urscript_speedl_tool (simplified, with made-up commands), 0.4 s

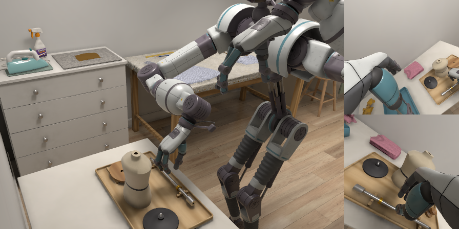R 20 742 943, -1 100 0, -85 -1 -53, 20, tips 22 38 152, 30 78 154, 6 79 154. L 197 295 741, 0 100 0, 90 0 43, 119, tips 21 14 152, 30 -130 154, 6 -130 154. Camera 833, 1 48 88, 100 -3 0

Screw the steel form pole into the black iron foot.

right: speedl(in_tool([0.018, -0.003, 0.023, 0.00, 0.01, -0.01]), a=5)
right: rq_move(201)
right: set_thumb([0.000, 0.000, 0.000])
right: set_index([0.000, 0.000, 0.000])
right: set_middle([0.000, 0.000, 0.000])
left: speedl(in_tool([0.000, 0.000, 0.000, 0.00, 0.00, 0.00]), a=5)
left: rq_move(0)
left: set_thumb([0.000, 0.000, 0.000])
left: set_index([0.000, 0.000, 0.000])
left: set_middle([0.000, 0.000, 0.000])
